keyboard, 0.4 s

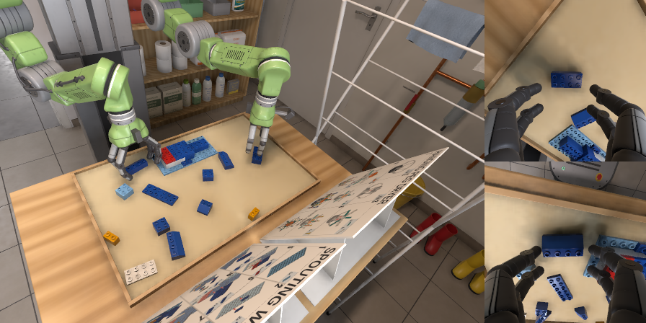R -214 573 498, 15 98 -13, 65 0 76, 72, tips 19 -44 147, 18 44 146, -18 44 146, -18 -44 147. L 122 533 612, 0 100 0, -13 0 -99, 74, tips 18 45 147, 18 -44 147, -18 -44 147, -18 44 147. Base. Camera 1448, 11 71 69, 99 -15 0

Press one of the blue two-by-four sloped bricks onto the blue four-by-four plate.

R> a2 f1 s3 x28 thumb 0 7 -1 index 0 -8 -1 middle 0 -9 -1 ring 0 11 -1
